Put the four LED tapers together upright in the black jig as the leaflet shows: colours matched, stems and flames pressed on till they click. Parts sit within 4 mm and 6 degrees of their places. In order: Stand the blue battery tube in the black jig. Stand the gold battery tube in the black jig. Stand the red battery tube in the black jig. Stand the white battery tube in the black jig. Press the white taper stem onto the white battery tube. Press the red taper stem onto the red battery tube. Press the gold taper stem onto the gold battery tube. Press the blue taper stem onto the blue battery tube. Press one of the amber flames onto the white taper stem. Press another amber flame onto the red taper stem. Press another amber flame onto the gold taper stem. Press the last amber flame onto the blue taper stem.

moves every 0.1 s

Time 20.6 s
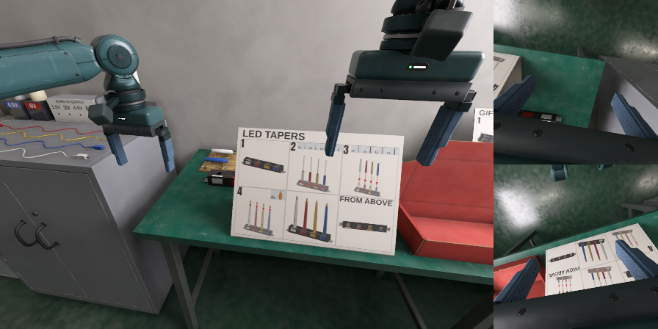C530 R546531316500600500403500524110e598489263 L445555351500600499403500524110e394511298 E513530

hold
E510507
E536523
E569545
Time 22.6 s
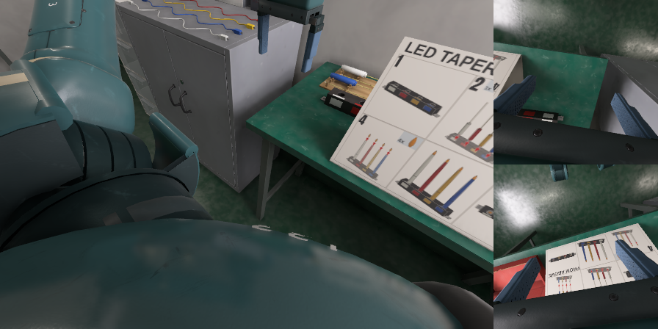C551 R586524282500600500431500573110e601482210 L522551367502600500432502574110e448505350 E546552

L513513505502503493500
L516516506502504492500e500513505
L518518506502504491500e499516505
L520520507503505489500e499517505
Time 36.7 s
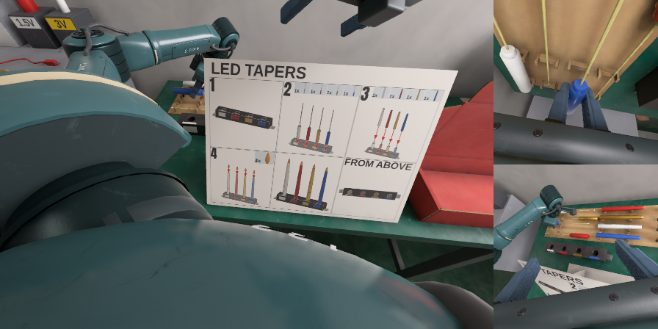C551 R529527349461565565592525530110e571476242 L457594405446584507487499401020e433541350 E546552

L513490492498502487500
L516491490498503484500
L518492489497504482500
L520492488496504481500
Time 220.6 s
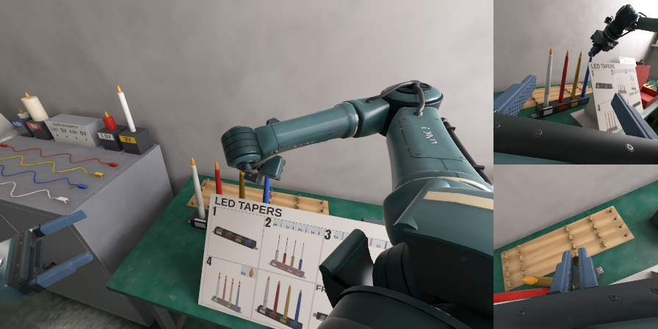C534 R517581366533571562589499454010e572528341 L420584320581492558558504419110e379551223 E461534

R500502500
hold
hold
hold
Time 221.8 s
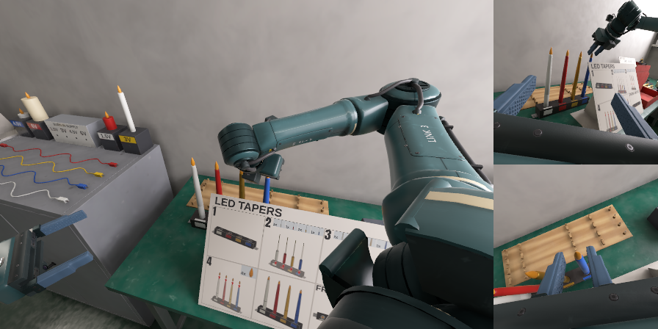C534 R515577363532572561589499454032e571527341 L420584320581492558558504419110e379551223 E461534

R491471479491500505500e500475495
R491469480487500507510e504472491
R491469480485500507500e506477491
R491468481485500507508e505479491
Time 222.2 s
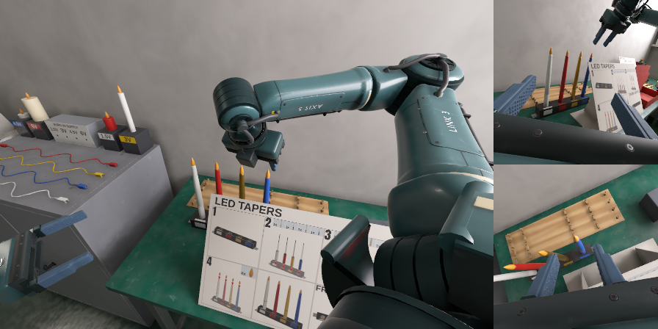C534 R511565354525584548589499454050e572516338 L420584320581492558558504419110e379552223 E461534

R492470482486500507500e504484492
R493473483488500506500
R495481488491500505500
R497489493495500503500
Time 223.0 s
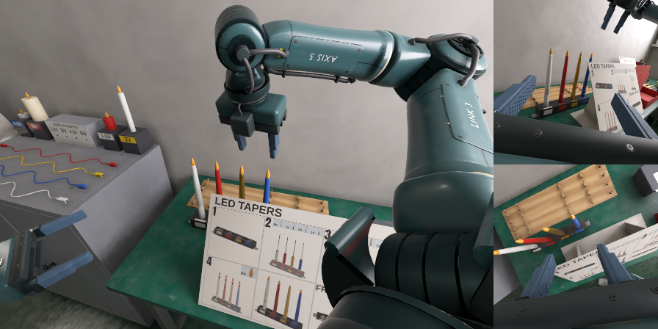C534 R508552347516594531589500454061e573511336 L420584320581492558558504419110e379551223 E461534

hold
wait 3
R501501500
hold
hold
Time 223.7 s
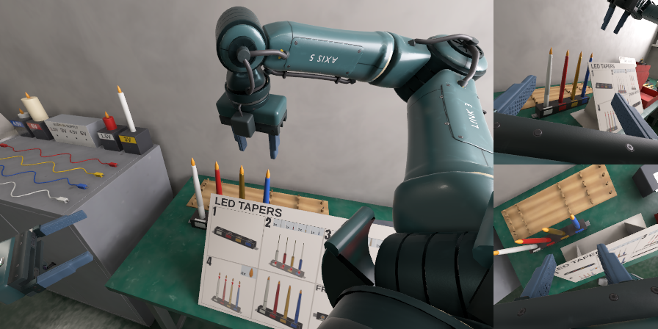C534 R508552347516594531589500454061e573511336 L420584320581492558558504419110e379551223 E461534

hold
hold
hold
hold
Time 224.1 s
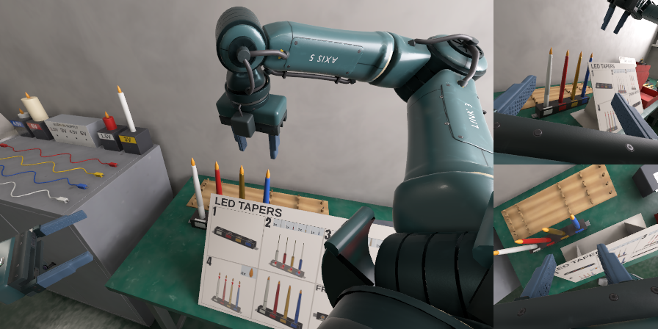C534 R508552347516594531589500454061e573511336 L420584320581492558558504419110e379551223 E461534

hold
hold
hold
hold
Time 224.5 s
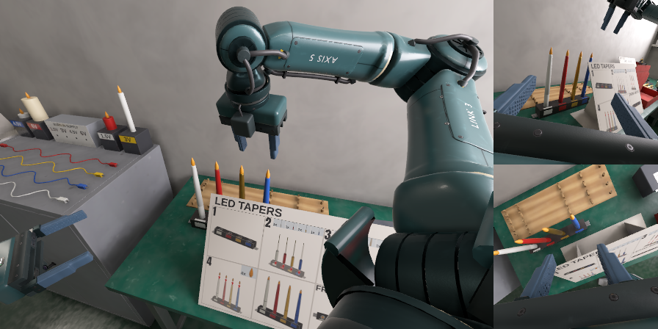C534 R508552347516594531589500454061e573511336 L420584320581492558558504419110e379551223 E461534

done
